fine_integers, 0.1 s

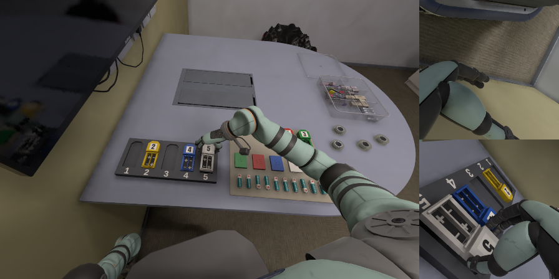R 455 -138 800, 5 7 -100, 34 94 8, 40, tips 14 13 104, 18 65 105, 4 66 105. L 109 304 468, -80 60 -5, 9 19 98, 81, tips 13 10 103, 18 -89 104, 3 -90 105. Base. Head -17 46. Camera 151 -24 1326, 54 -21 -81, -29 -96 5
45469,-13802,80026,5409,30535,1158,3993,1368,1306,10447,1824,6544,10521,351,6574,10539,10873,30416,46833,6495,-17440,-14945,8060,1276,1033,10331,1780,-8904,10426,345,-8953,10525,0,0,0,-2996,7986

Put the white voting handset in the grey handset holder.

45538,-13687,79970,5285,30315,1041,2517,1635,4308,9545,1746,4512,10016,359,5471,10282,10872,30405,46837,6498,-17438,-14949,8060,1276,1033,10331,1780,-8903,10426,345,-8952,10525,0,-1,0,-2994,7985
